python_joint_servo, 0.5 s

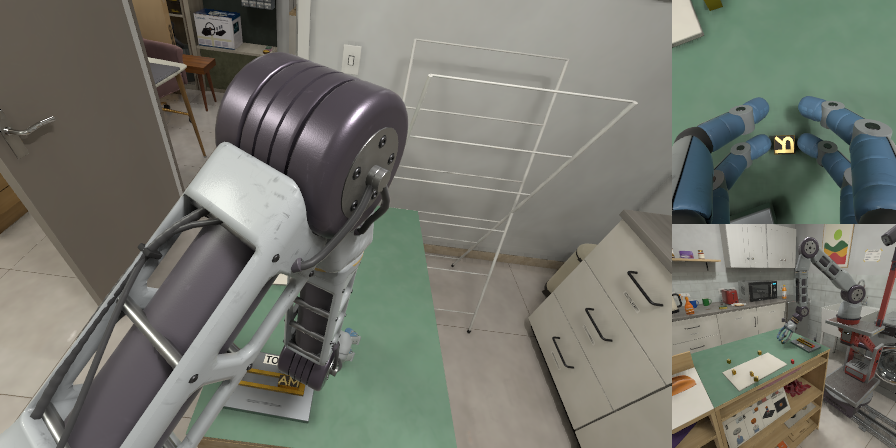R joints 33 46 138 -13 -42 88, 670 -242 37, 59 -20 -78, -32 -95 0, 24, tips 18 -20 147, 18 20 147, -18 20 147, -18 -20 147. Torso joints 505. Base. Camera 298 -204 730, 74 0 -68, 9 -99 10
arm.servo_j([0.577, 0.802, 2.400, -0.228, -0.730, 1.544])
arm.gripper.move(0.024)
arm.move_thumb(0.018, -0.020, 0.147)
arm.move_index(0.018, 0.020, 0.147)
arm.move_middle(-0.018, 0.020, 0.147)
arm.move_ring(-0.018, -0.020, 0.147)
torso.move(0.505)
base.move(0.000, 0.000, 0.000)

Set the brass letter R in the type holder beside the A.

arm.servo_j([0.577, 0.805, 2.399, -0.228, -0.731, 1.543])
arm.gripper.move(0.006)
arm.move_thumb(0.018, -0.010, 0.147)
arm.move_index(0.018, 0.010, 0.147)
arm.move_middle(-0.018, 0.017, 0.146)
arm.move_ring(-0.018, -0.017, 0.146)
